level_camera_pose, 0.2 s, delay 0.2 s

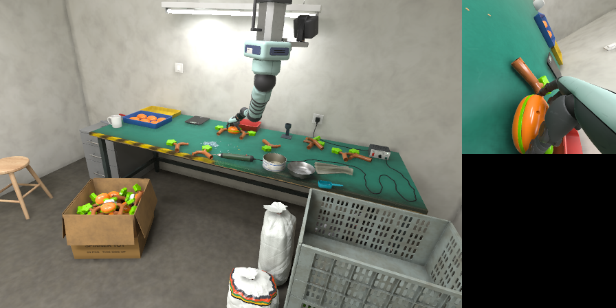R 56 747 2034, 14 91 39, -88 -6 47, 67, tips 6 -12 122, 25 95 126, 5 45 63, -12 43 56, -28 40 50. Base. Camera 1544, 2 44 90, 100 -5 0
R514687758514591539412494547067t500500500i500500500m500500500r500500500l500500500 B500500500

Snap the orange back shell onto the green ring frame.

R514692757513592537412494546053t509545504i497461497r500500499
